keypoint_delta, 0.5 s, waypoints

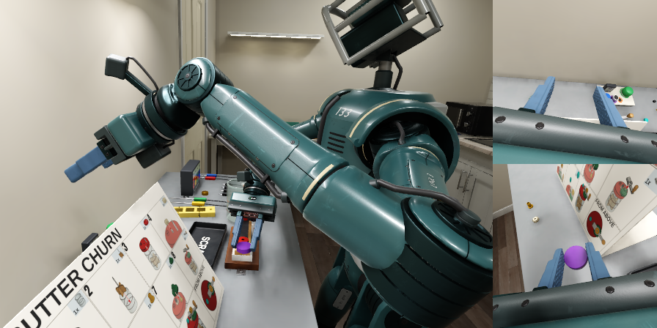R 9 377 626, -20 63 -75, -96 2 27, 34. L -221 139 434, -81 56 15, 19 1 98, 61. Base. Camera 499, 1 28 96, 100 -4 0

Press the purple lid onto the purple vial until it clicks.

R350487576419500520462501535 L500500500 B500500500
